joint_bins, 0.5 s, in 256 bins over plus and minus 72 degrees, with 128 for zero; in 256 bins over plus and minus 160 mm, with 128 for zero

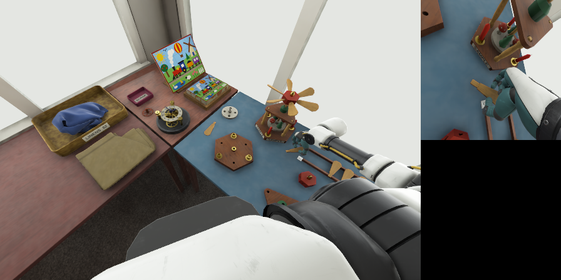R joints -25 64 91 57 -48 16, 292 -561 41, -32 5 -95, 93 -19 -32, 14, tips 17 26 107, 17 66 108, 7 45 63, -10 42 56, -22 41 51. Torso joints 442. Base. Camera 57 -29 732, 52 -18 -83, -32 -95 0

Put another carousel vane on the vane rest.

141 134 95 197 125 23 0 128 128 128 128 128 128 128 128 128 128 128 128 128 128 128 128 128 128 128
